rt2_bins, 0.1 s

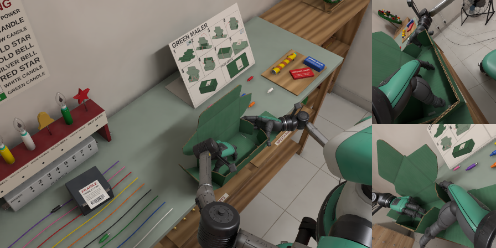R 450 -282 51, 22 97 -8, 97 -22 -2, 96, tips 15 -32 110, 21 124 112, 4 123 115, -12 121 113, -27 115 94. L 482 -125 18, 1 0 -100, 22 98 1, 96, tips 14 6 124, 23 -100 125, 6 -111 125, -10 -40 66, -22 -39 59. Base. Camera 221 587 1142, 33 -55 -76, -86 -51 0

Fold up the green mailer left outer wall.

0 128 128 128 128 128 128 0 128 128 128 128 128 128 128 128 128 128 128 128 128 128 128 128 128 144 128 128 128 0 128 126 129 128 128 129 128 132 129 128 128 128 128 128 128 128 128 128
